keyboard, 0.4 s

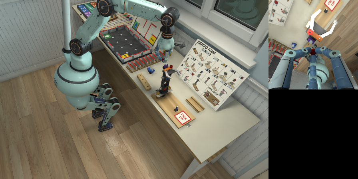R 181 672 829, 1 100 0, -80 1 -60, 14, tips 0 -16 146, 12 7 145, -13 7 145. Base. Camera 1734, 1 75 66, 100 -2 0

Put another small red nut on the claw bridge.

> d13 f10 s27 e4 x14 index -1 0 -1 middle 1 0 0
